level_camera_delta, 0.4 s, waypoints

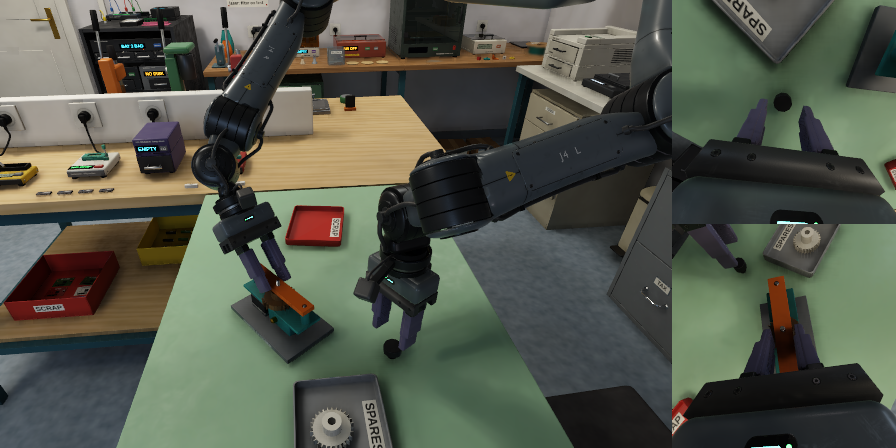R -110 452 528, 44 77 -47, -73 0 -68, 30. L 84 480 444, -4 100 -3, -63 -1 77, 46. Base. Camera 1401, -1 54 84, 100 1 0

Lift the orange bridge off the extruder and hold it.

R500500500500500500470 L494475499486511524500 B500500500
